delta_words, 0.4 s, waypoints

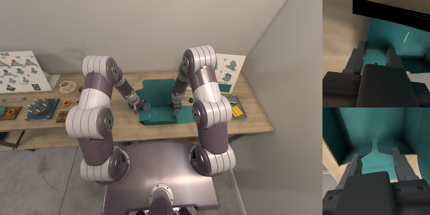R 98 737 416, 0 100 2, -8 -2 100, 63. L -135 736 408, 24 97 2, 97 -24 8, 45. Base. Camera 1670, 0 86 50, 100 0 0

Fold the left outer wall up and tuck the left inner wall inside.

R right 7 down 10 tipaway 0 open 1 L left 1 down 1 away 1 tipaway 0 close 1 B500500500
